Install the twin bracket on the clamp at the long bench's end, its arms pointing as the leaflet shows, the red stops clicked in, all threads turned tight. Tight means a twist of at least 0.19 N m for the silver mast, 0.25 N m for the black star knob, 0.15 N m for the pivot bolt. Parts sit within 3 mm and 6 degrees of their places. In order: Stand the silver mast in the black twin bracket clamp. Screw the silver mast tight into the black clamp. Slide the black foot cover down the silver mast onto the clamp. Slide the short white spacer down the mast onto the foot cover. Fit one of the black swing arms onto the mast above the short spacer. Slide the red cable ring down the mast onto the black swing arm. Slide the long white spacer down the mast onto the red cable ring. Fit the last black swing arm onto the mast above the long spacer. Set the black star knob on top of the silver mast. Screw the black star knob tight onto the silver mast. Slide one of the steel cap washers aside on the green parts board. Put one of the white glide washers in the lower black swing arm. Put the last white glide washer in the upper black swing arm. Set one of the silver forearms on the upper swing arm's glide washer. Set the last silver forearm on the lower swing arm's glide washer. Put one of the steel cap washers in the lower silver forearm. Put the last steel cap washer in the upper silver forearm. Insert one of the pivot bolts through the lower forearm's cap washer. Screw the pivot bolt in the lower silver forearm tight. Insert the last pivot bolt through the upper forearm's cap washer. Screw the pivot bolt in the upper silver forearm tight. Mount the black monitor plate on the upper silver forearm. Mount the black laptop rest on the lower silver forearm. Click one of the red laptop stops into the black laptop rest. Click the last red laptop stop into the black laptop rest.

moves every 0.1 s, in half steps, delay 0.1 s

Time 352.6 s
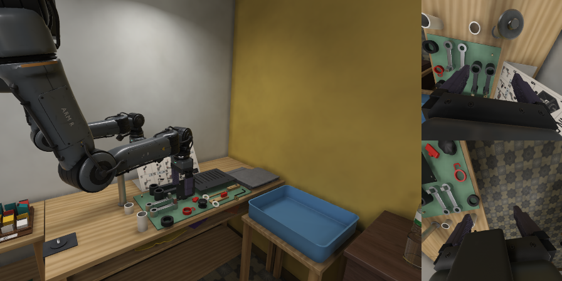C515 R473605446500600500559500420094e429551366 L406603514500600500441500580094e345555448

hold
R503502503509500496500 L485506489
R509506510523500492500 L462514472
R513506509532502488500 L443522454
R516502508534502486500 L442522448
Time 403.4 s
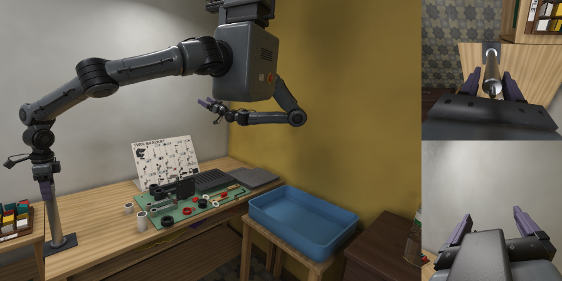C515 R488526592419461544550494586094e618543541 L353605426498600500446499584048e417500412

L500500502500442500500
L500500500500484500460
L501500498500516500465
L500500498500538500500
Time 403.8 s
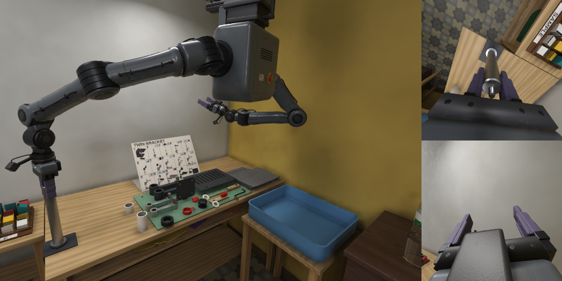C515 R488526592419461544550494586094e618543541 L353605427499600500422500563034e417501412

L500500500500548500500
L502500500500552502500
L501500498500552502500
L501500498500546502500
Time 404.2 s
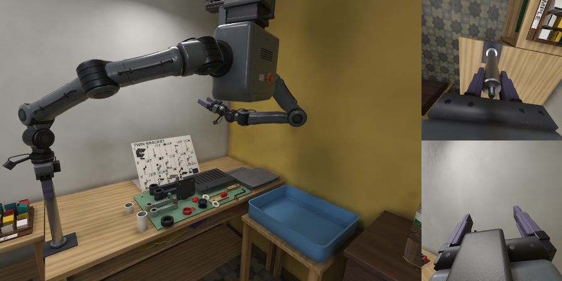C515 R488526592419461544550494586094e618543541 L353605427499600500445500583034e417501412

L501500498500530502500
hold
hold
L500500500500500500500
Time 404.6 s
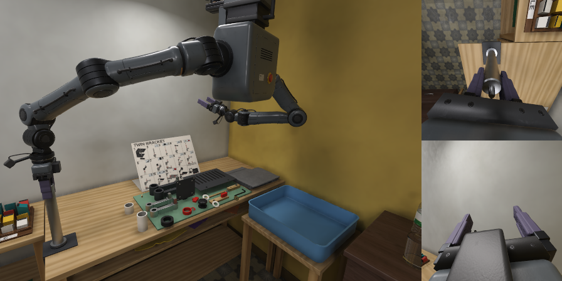C515 R488526592419461544550494586094e618543541 L353605427499600500458500591034e417500412

hold
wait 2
L501500498500500500527
hold
hold
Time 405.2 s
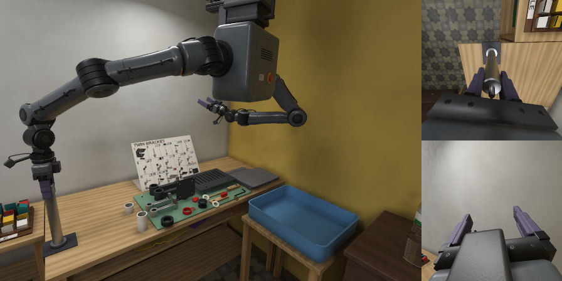C515 R488526592419461544550494586094e618543541 L353605427499600500458500591034e417500412

hold
hold
L499500502
hold
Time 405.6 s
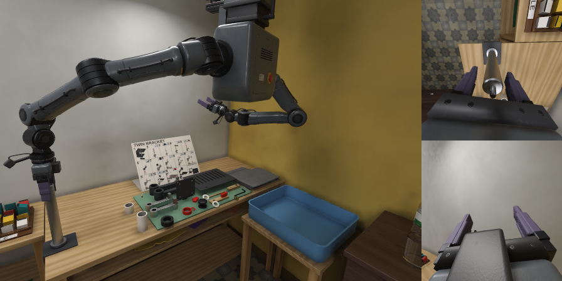C515 R488526592419461544550494586094e618543541 L353605427499600500458500591061e417500412

hold
hold
L500472498500504500500
L500446498500506500500
L502438500500504502500
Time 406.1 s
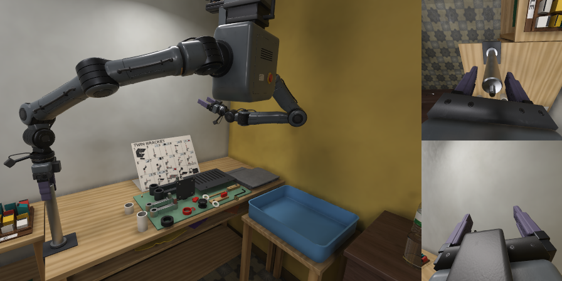C515 R488526592419461544550494586094e618543541 L353601427499600500460500592061e418497409

L511448503500504502500
L529474509498514507500
L547502517495524512512
L561522522496530516500
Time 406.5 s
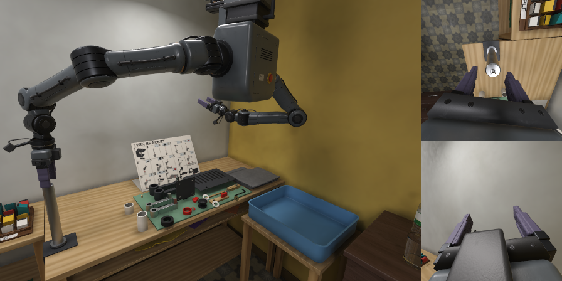C515 R488526592419461544550494586094e618543541 L357592428494600499468500595061e422492398

L563530524496532517500
L563534524496532517500
L562534526498532517500
L562534526500532518500
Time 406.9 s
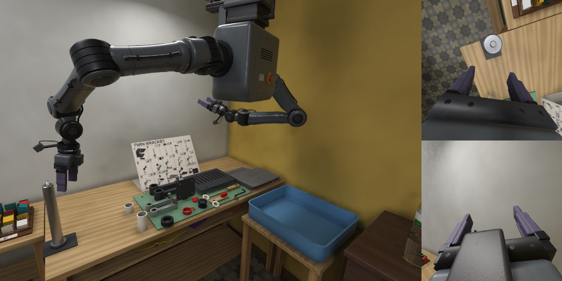C515 R488526592419461544550494586094e618543541 L369598432482598498488500599073e428491390

L564534525500532518500
L564534525502532518500
L562532528502532518500
L564532527502532518500
